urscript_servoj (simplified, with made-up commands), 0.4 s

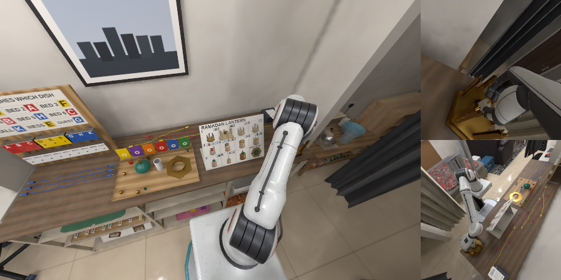R joints 42 48 76 -69 63 76, 498 -586 886, -12 -5 -99, -27 -96 9, 25, tips 21 43 176, 34 89 178, 8 89 178, -15 61 80, -31 59 72. Torso joints 531. Base. Head -15 48. Camera 18 133 1596, 65 -17 -74, -26 -97 0
servoj([0.7351, 0.8317, 1.3232, -1.2071, 1.0929, 1.3300])
rq_move(208)
set_thumb([0.021, 0.043, 0.176])
set_index([0.034, 0.089, 0.178])
set_middle([0.008, 0.089, 0.178])
set_ring([-0.015, 0.061, 0.080])
set_little([-0.031, 0.059, 0.072])
set_torso([0.531])
set_base([0.000, 0.000, 0.0000])
set_head([-0.2603, 0.8366])

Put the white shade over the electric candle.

servoj([0.6866, 0.6668, 1.3920, -1.1860, 1.2078, 1.2342])
rq_move(161)
set_thumb([0.021, 0.028, 0.177])
set_index([0.034, 0.104, 0.178])
set_middle([0.009, 0.104, 0.178])
set_ring([-0.014, 0.056, 0.088])
set_little([-0.031, 0.057, 0.078])
set_head([-0.2613, 0.8367])
